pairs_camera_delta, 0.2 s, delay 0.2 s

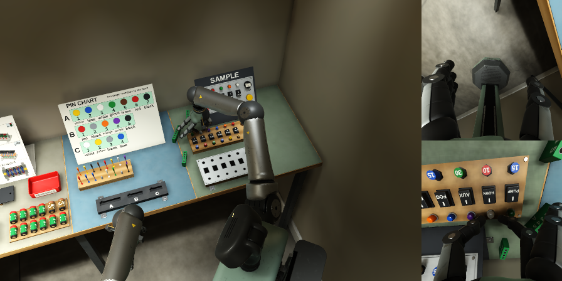R -51 -55 1880, 0 59 80, -95 24 -18, 21, tips 0 -20 145, 23 100 131, 0 19 146, -23 102 130. L -289 407 1487, 0 60 80, 38 -74 55, 126, tips 0 76 145, 23 -74 147, 0 -74 147, -23 -74 147. Base. Camera 2385, 0 -59 -80

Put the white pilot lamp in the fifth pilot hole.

R: position x=+0 y=+7 z=+10 rotation rx=+0.0 ry=+0.0 rz=+0.0 grip=+1 thumb thumb_x=+0 thumb_y=+0 thumb_z=+0 index index_x=+0 index_y=+3 index_z=-3 middle middle_x=+0 middle_y=+1 middle_z=+1 ring ring_x=+0 ring_y=+1 ring_z=-1 | L: position x=+0 y=+0 z=+0 | base forward=+0 left=+0 turn_left=+0.0
